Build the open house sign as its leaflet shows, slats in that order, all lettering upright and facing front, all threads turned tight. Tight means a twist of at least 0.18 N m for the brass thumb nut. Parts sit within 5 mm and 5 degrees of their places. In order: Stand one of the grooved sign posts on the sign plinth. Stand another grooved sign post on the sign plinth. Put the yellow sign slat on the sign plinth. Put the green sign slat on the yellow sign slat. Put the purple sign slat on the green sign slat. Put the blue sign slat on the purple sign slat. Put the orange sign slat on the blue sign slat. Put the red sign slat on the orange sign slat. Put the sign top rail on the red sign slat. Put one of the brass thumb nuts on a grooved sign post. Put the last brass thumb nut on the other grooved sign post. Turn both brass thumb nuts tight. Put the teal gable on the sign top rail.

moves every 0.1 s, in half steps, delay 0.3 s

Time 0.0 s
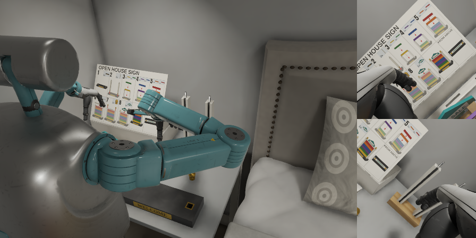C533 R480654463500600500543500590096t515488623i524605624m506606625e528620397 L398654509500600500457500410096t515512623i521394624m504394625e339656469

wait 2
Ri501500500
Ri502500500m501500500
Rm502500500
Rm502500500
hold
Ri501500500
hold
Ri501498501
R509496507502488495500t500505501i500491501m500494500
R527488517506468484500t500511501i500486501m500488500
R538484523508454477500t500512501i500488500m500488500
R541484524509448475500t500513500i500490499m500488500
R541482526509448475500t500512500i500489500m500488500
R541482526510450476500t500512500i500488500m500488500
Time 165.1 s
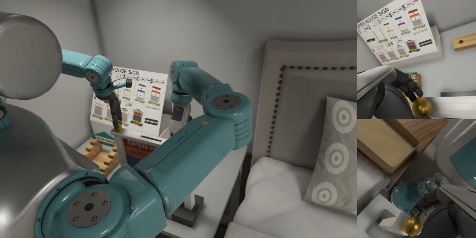C533 R498633423513594532462534414038t515520624i524573625m506573625e519576365 L437633452510594467527466410038t515480624i524427625m506427625e367569460

hold
R500500500500496500500 L500500500500496500500
hold
R500500500
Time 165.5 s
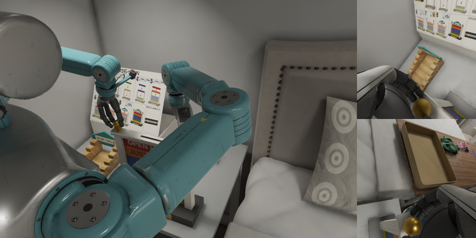C533 R498633423492594533521534408038t515520624i524573625m506573625e519574365 L437633452527594480576466444038t515480624i524427625m506427625e373569460

Rt500502500i500499500m500499500 Lt500499500
R500502500502500499500t500508499i499496499m500496499 L500502500t500493499i499502500m500503499
Rt500505500i500495500m500495500 Lt500495500i500504500m500504500
Rt500504500m500495500 Lm500504500
Rt500497501i500497501m500496501 Lt500502501i500504501m500504501
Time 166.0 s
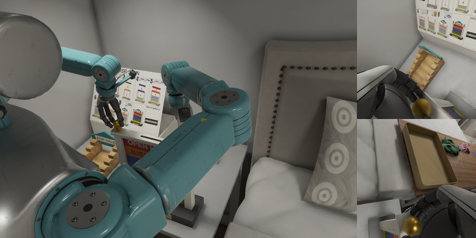C533 R498633423492594534522534409035t515522624i524572625m506572625e519574365 L437633452528594480576466444036t515478624i524427625m506427625e373569460

Ri500496500m500495500 Lt500503500i500504500m500504500
Ri500495500m500495500 Li500504500m500504500
Rt500499500i500494500m500499500 Li500506500m500505500
Ri500495500 Lm500505500
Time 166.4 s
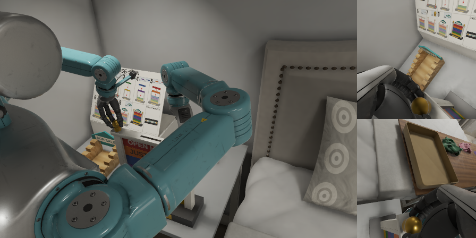C533 R498633423492594534522535409029t515524624i524568626m506567626e519574365 L437633452528594480576466444030t515477625i524431626m506432625e373569460

Ri500494500 Li500505500m500505500
Rt501508499i500497499m500496499 Li500501500m500505500
Rt501513498i499496498m500493498 Lt500494499i499503499m500501499
Rt501511498i499497498m500495498 Lt501487498i499505498m500504498
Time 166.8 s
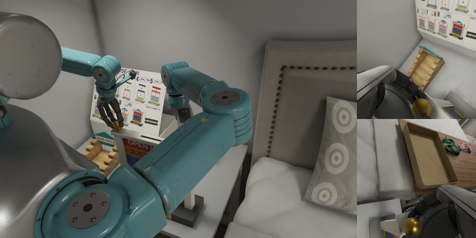C533 R499633423492594534522535409027t515522625i524562626m506566626e519574364 L437633452528594480576466444027t515479624i524438626m506438626e373569460

Rt500511498i499495498m500494498 Lt501485497i499506498m500504497
R497500499500526500500t501513497i499494498m500493498 L503500501500526500500i499506498
R496500500500572500500t501514497i499493498m500492497 L503500503500572500500t501486497i499507498m500507497
R494500500500606500500 L506500504500606500500e470498500
R493500503500618500500 L506500504500618500500i499508498
R494500502500620500500t502515496e511500489 L507500501500620500500t500486497m499508497e464500498
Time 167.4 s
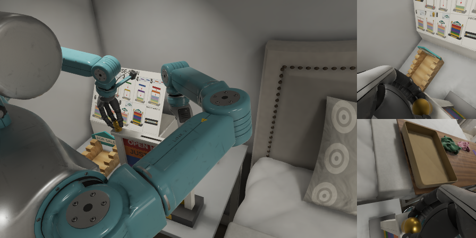C533 R498633423494594534516535408024t515524625i524562625m507564626e519574365 L437633452526594478572466439024t516477624i524438625m506437625e373569460

R495500504501620502500t502514497 L506500500500620500500t500484497
R496500506501620502500t502516496i498493498m499491497 L506500498500620500500t500482496i498509497m499509497
R498500505500620500500t502518495i498492497m499490496e522494475 L506500498500620500500e471506497
R499500507500620500500t502520495i498491497m499489496 L505500496500620500500m500510496
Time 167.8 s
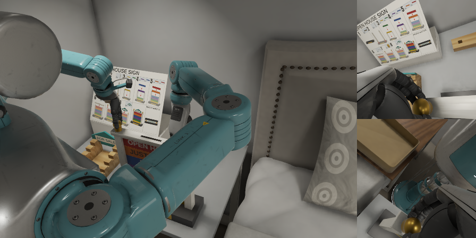C533 R498633423521594528444535425024t515524625i524562625m507564625e519576364 L437633453502594466505466406024t516477624i524439625m507437625e367570460

R500500506500620500500 L504502494500620500500
R502500506500620500500e524480468 L501502493498620501500t500482495
R505500507502620499500 L501502493498620501500
R505500507503620501500 L500502494500620500500e510502502
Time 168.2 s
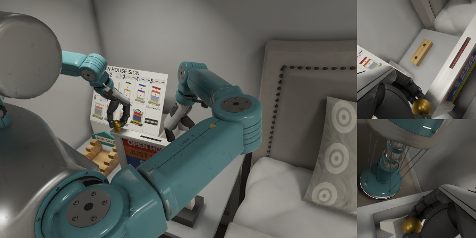C533 R498633423534594502406535495023t515525624i524562625m506564626e524575360 L438633452475594477431466436023t516476624i524439625m506437626e361571459

R506500504501618502500 L498502494500620500500
R507500501501620502500e505462485 L496500495501620502500
R507500501500620500500 L496502495501620502500
R506500500500620500500e489460500 L494502496501620502500
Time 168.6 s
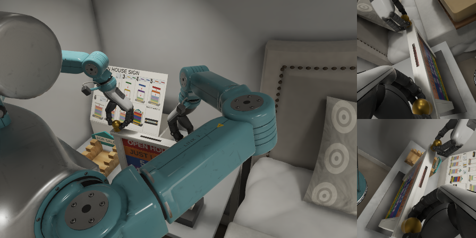C533 R498633424524594476436534569023t515525625i524562625m506564626e528570354 L438633452466594505407466511023t516477624i524439625m506438625e361573459

R506500500501620502500 L492502497501620502500
R507500497501620502500e478468516 L493500499501620502500
R507500495500620500500e475472519 L494500500501620502500
R504500494500620500500e472478525 L493502503501620502500
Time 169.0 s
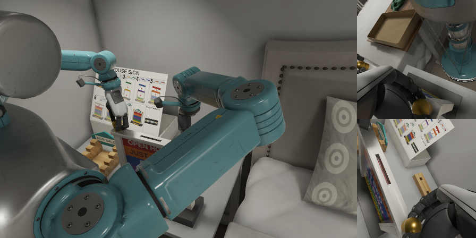C533 R498633423496594467511534593023t515525625i524562625m506564626e527563352 L438633452482594529448466578023t516477624i524439625m506438625e366574460

R502500495501620502500 L493502503501620502500
R502500495501620502500 L495500504503620501500e522492500
R500500494500620500500 L496500506503620501500
R498500494498620501500e470498528 L497500508502620499500
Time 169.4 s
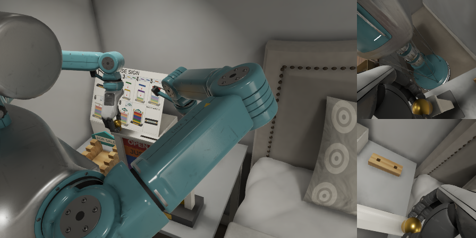C533 R499633423472594482579534552023t515525624i524562625m506564626e523557356 L437633452510594533527466590023t516477624i524439625m506438625e373576461

R498500494501620502500 L499502507500620500500e500494500
R496500495500594500500t501510498i499496499m500494498 L500500506501594502500t500491498i499504499m500505498
R499500498500548500500t500501500i500500501m500499500 L501500502503546501500t500499500i500499500m500500501
R500500500t500499500i500501500m500501500 L500500500502512499500t500501500m500499500
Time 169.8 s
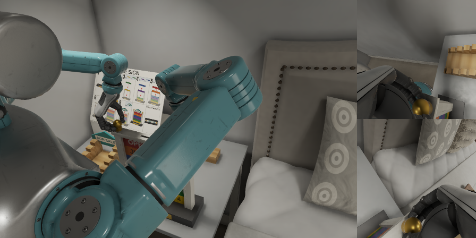C533 R499633423467594510590534473023t515525625i524562625m506564626e517556361 L437633452532594513586465537023t516477624i524439625m506438625e376575461

Rt500499500i500501500m500502500 Lt500502500i500499500m500498500
Rt500498499i500502499m500503499 Lt500502500i500498500m500497500
Rt500498500i500503500m500503500 Lt500503500i500497500m500497500
Rt501494500i500510500m500508500 Lt500505500i500489500m500491500
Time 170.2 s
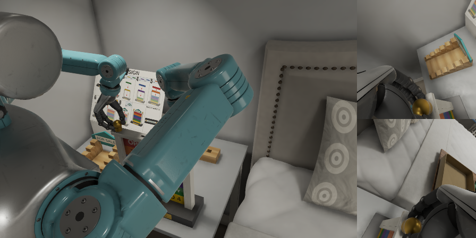C533 R499633423475594523570534438026t514523625i524563626m506565626e515557363 L437633452534594500594466497026t516478624i524438626m506437626e376574461

Rt501497500i500509500 Lt500503500i500491500
Rt501499500i500506500m500505500 Lt499500500
Lt500497500
R501500502500474500500 L501500497500474500500
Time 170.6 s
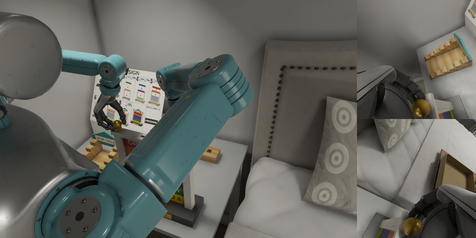C533 R499634423475594523570534438036t515520625i524570626m506571626e515557363 L437633452534594500594466498036t516482624i524431626m506431626e376574461

R502500504500428500500t500501500 L502500495499428498500t500498500
R502500506500394500500e517494480 L501500493499394498500i499500500e499502498
R503500507500382500500 L504500494500382500500
R501500508499380498500 L504500494500382500500
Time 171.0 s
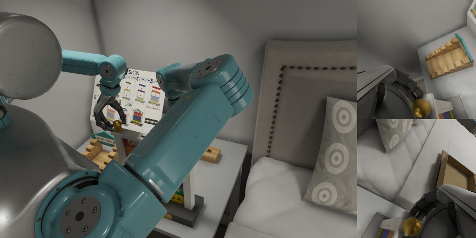C533 R499633423473594522575535443039t515520625i524573625m506574626e515557363 L437633452534594502594466504038t515480624i524427626m506427626e376574461

R499502507499380498500e528506473 L505500496500382500500e481504501
R496500506500382500500 L506500498497380499500
R495498504500382500500 L506500500497380499500e471496499
R494500502500380500500 L506502500500380500500
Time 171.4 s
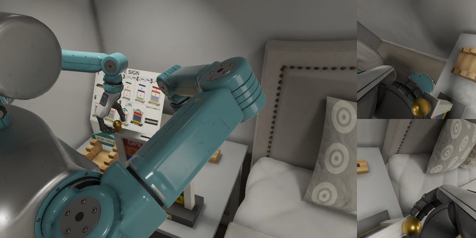C533 R499634423466594495593534515038t515520624i524573625m506574626e520557358 L437633452523594527561465571038t515480624i524427626m506427626e375575461

R494500502500380500500e520524485 L507500501500380500500
R494502502500380500500 L505500502499382498500
R494500500500380500500 L506500504499382498500e464492496
R493500499500380500500 L504500505500380500500
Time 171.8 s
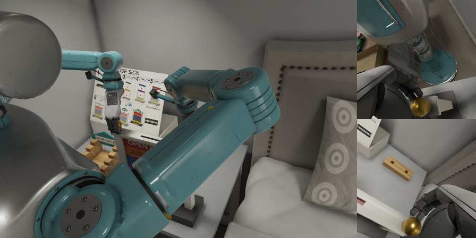C533 R498633424483594471548534581038t515520624i524573625m506574626e526560354 L437634452494594534485465592038t515480624i523427626m506427626e370575461

R494500496500380500500 L502498506500380500500
R496500495500380500500e494532516 L502498506499380498500e477488497
R496500495499380498500 L501500508499380498500
R496500495499380498500 L499500507499380498500
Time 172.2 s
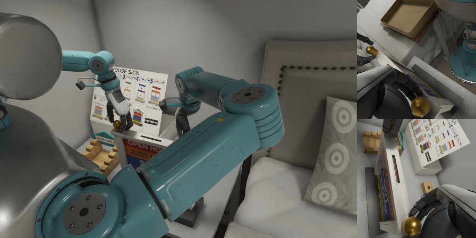C533 R498633424515594469460534585038t515520624i524573625m506574626e528569353 L438634452468594515415465539038t515480624i523427626m506427626e362574460

R498502494500380500500e479522528 L496502506499380498500e499490498
R500500494500380500500 L496500506500380500500
R501500493499380498500e476508525 L495498504500380500500
R503500492499380498500 L495498504502380499500
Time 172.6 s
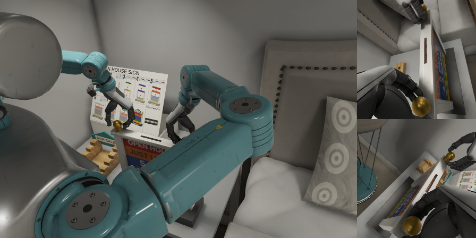C533 R498633423532594488412534534038t515520624i524573625m506574626e526574357 L438634452467594489411466469038t515480624i523427626m506427626e360572459

R504500494499380498500e477494523 L494500502502380499500
R505500496500380500500 L494502500500380500500
R506500498500380500500 L493500499500380500500e536494502
R506502498499382498500 L494500496500380500500
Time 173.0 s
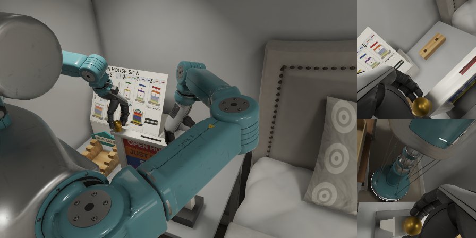C533 R498633423528594520423534446038t515520624i524573625m506574626e521576363 L437633453491594467476466409038t515480624i523427626m506427626e364570460

R506500500501382497500e498488501 L494500496500380500500e535496500
R504498500500406500500 L497500497500408500500
R503498501500452500500 L499500498500454500500
hold
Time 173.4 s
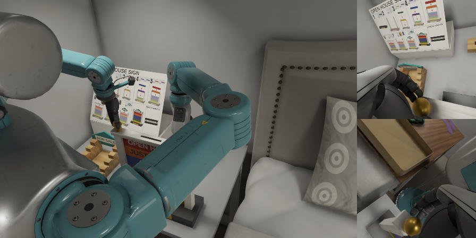C533 R498634423503594535492535407038t515520624i524573625m506574626e519575365 L437633452520594472555466424038t515480624i523427626m506427626e372569460

R500500500 L500500500500498500500
hold
hold
R500502500t500501500i500499500m500499500 Li500501500m500501500
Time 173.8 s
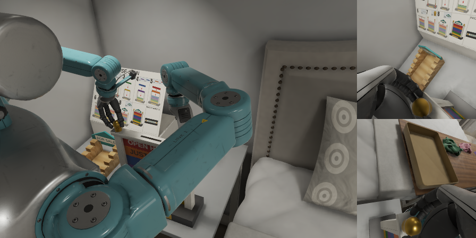C533 R498633423492594534522535409038t515520624i524573625m506574626e519574364 L437633452528594480576466444038t515480624i523427626m506427626e373569460

Rt500505499i500497499m500497499 Lt500495499i500503499m500503499
Rt500502500i500497500 Lt500498500i500503500m500503500
Rt500505500i500495500m500494500 Lt500496500i500505500m500505500
Lt500497500m500505500
Rt500504500i500495500m500495500 Lt500496500i500505500m500505500
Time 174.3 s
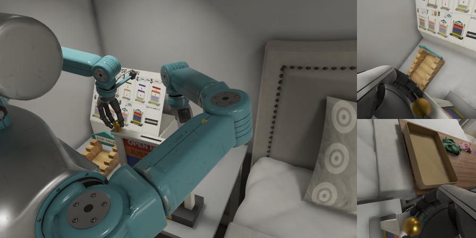C533 R498634423492594534522535409034t515522624i524571625m506572625e519574364 L437633452528594480576466444034t515478624i523429625m506428625e373569460

Rt500499500i500495500m500495500 Lt500501500i500505500m500505500
Ri500495500m500495500 Li500505500m500505500
Ri500497500m500500499 Li501500500m500505500
Rt501509498i499498499m500498498 Lt500493499i500502499m500501499
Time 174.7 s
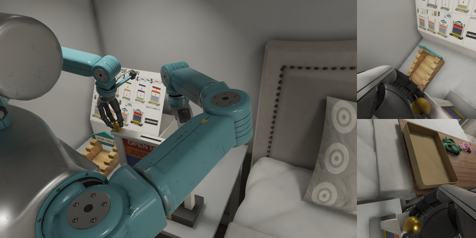C533 R498634423492594534522535409027t515525624i524567625m506567626e519574364 L437633452528594480576466444027t516475624i523433625m506433625e373569460

Rt501517496i499496498m500496497 Lt501485497i499504498m500503498
R500500500498508501500t501519496i499495498m500493498 L501502502500508500500t501484496i499506498m500504497
R497500499498548501500t501516496i499494498 L502502504500550500500t500489498i499505499m500505498
R494500500500592500500i499493498m500492497e497506503 L504502505500594500500t500488498i499506499m500506498
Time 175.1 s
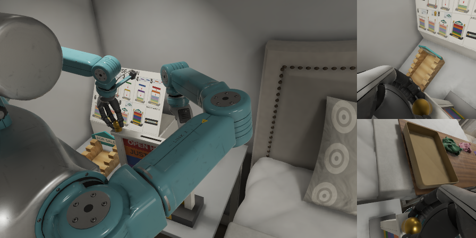C533 R498634423492594534522535409025t515525624i524564625m506565625e519574364 L437633452528594480576466444025t516476624i524436625m506436626e373569460

R492502501500614500500t502515496m500491497 L506500504500614500500t500487497i499507498m500507497
R493502503500620500500t502517495i499492498m499490496e508504492 L507502501500618500500t500484496m500508497e467498499
R495502504500620500500e512502488 L506502500500620500500t500484495i499508497
R498502505500620500500 L506500500500620500500t500483495
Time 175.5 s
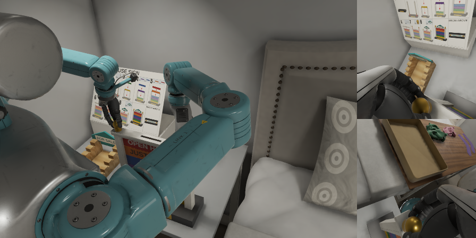C533 R498633423507594534480534408024t515527624i524564625m507566625e519576365 L437633453516594470544466417024t516474624i524436625m506435625e369570460

R499502507500620500500 L506502498500620500500
R499502507500620500500e523492473 L506502498500620500500
R499500507502620499500 L505502496500620500500
R501500508502620499500 L504502494498620501500
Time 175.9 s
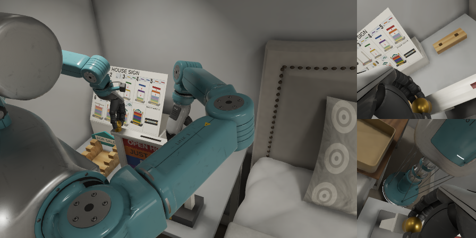C533 R498634423528594519422534447023t515527624i524564625m506566625e521576363 L437634452491594467475466409023t516474624i524436625m506435625e364570460

R503500507500618500500e522484471 L501502493498620501500e499506498
R505502507501618502500e519474473 L500502494498620501500
R506500504501620502500e513464475 L500502494500620500500
R506500504500620500500 L498502494501620502500
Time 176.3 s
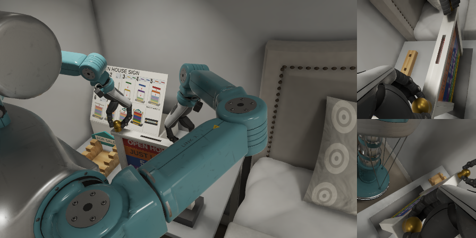C533 R498634423532594487413535536023t515527624i524564625m506566625e527573356 L438634452467594490411466471023t516474624i524436625m506435625e360572459

R505502502500620500500 L495502493501620502500
R507502501500620500500e494464496 L493502494499620503500
R508500499500620500500 L494502496499620503500
R506502500500620500500e482462508 L493502499499620503500
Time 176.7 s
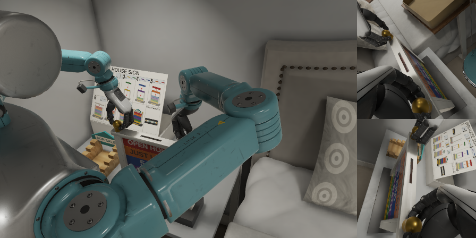C533 R498634423511594467471534589023t515527624i524564625m506566625e528566352 L438634452471594519420466549023t516474624i524436625m506435625e364573460

R506502498500622500500 L492502501501620502500
R505502496500622500500 L492502501501622502500e533496501
R504502494500620500500 L493502503502620504500e535494500
R504502494500620500500 L493502505503620503500e526494500
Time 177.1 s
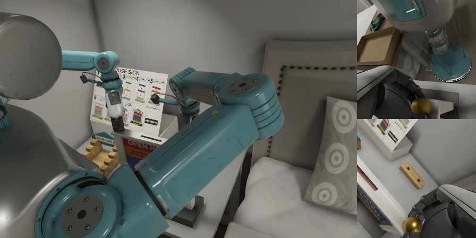C533 R499634423485594469540534585023t515527624i524564625m506566625e526560353 L437634452492594533476466591023t516474624i524436625m506435625e369575461

R502500495500620500500 L494502507503620501500e522500500
R500500494500620500500 L495502509503620501500e511498500
R498502494500620500500 L497502508503620501500e506496500
R496502495500612500500t502513497i499495499m500493498 L499500507503612501500t499487497i499505499m500507498
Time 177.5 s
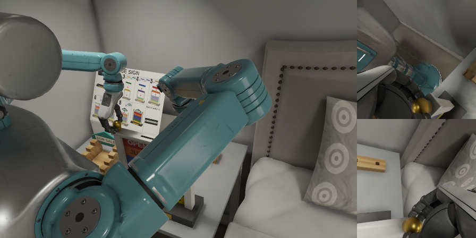C533 R499634423466594496593534513023t515527624i524564625m506566625e519556359 L437634452523594525562466570023t516474624i524436625m506435625e375575461

R497500497498572501500t501504499i500498499m500498499 L500500504501572502500t500496499i500502500m500502499
Rt500499500i500501500m500501500 L501502502500528500500t500501500i500499500m500499500
R500502500501504502500t500499500i500501500m500501500 L501502502502506499500t500502500
Rt500498500i500502500m500502500 Lt500502500i500498500m500497500
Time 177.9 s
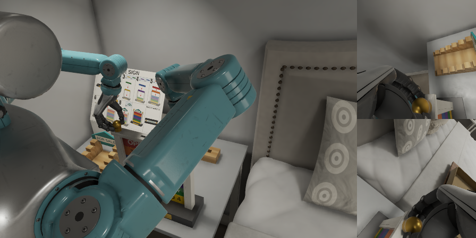C533 R499634423472594520577534447023t515527624i524564625m506566625e516557363 L437634452534594503593466509023t516474624i524436625m506435625e376574461

Rt500498500i500503500m500503500 L500500500t500502500i500497500m500497500
Rt500495500i500507500m500506500 Lt500505500i500494500m500493500
Ri500507500 Li500494500
Rt501497500 Lt499502500i500495500
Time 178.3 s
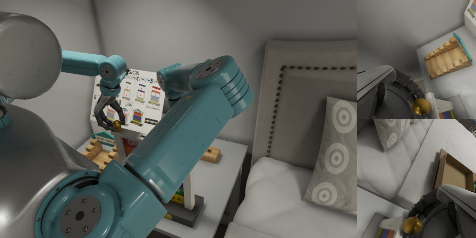C533 R499634423474594523570534437027t514524624i524565625m506567625e515557363 L437634452534594499594466497027t516476624i524435625m506434625e376575461

Lm501498500
R500500500500492500500t501500500 L500500500500492500500
R502500504500454500500e502492495 L501500497500454500500
R502500506500412500500 L502500495500412500500e504502500
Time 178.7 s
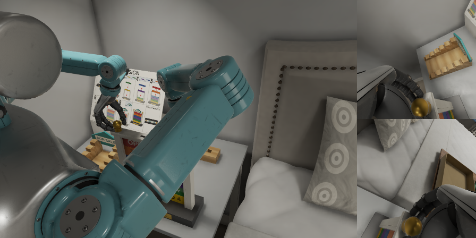C533 R499634423474594523570534438038t514520624i524572625m506573625e515557363 L437634452534594500594466497037t516480624i524429625m506428625e376575461

R503498507500392500500 L501500493500390500500
R500498506500388500500 L504500494500386500500e494502500
R500500506502386499500e525502476 L505500496499386498500
R499500507502386499500 L505500496499388498500
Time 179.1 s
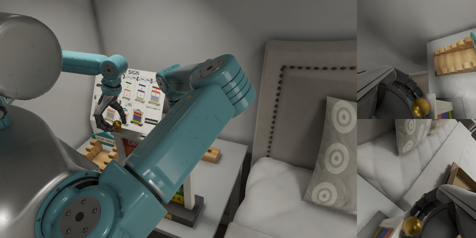C533 R499634423467594510590534472038t515520624i524573625m506573625e518556361 L437634452531594514587466536038t515480624i524427625m507427625e376575461

R496500506500386500500 L506500498500388500500
R495500504500388500500e525516476 L506502500500386500500e471498499
R495500504500388500500 L507500501500386500500
R494500502500386500500 L505498502500388500500
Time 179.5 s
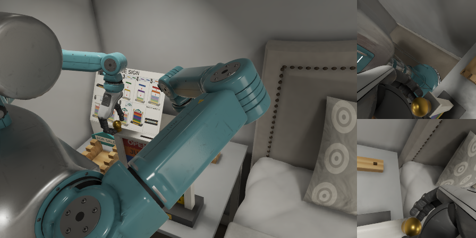C533 R499634423469594486586534539038t515520624i524573625m506573625e522557357 L437634452515594531540465585038t515480624i524427625m507427625e374575461

R494500500500386500500e516528491 L505498502499388498500
R496500500500386500500 L505500502499386498500
R493500499500386500500 L504502505499386498500e465488495
R494502496500386500500 L502502506500386500500
